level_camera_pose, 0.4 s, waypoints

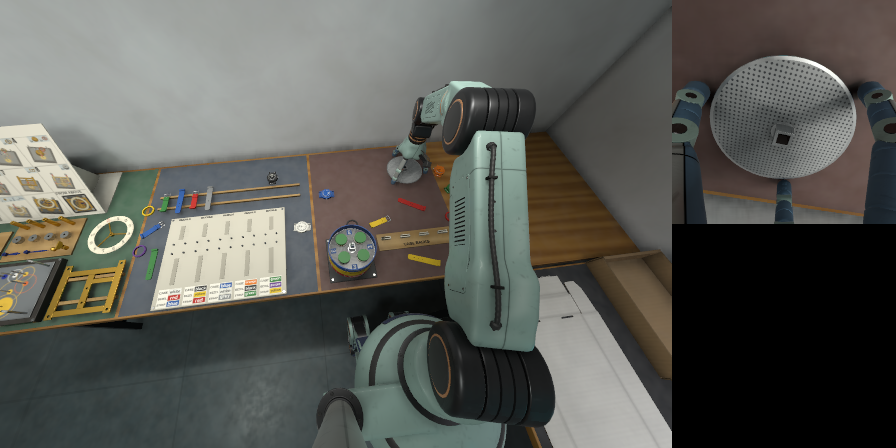R 273 692 603, 0 100 1, -99 0 15, 142, tips 0 -82 147, 71 41 147, -71 41 146. Base. Head -6 63. Camera 1510, 0 89 46, 100 0 0
R568673401500600501401500515142t500500500i500500500m500500500 B500500500 E500500

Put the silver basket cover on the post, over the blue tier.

R568673401500600501401500515138t500505500i496498500m505497501 B501500500
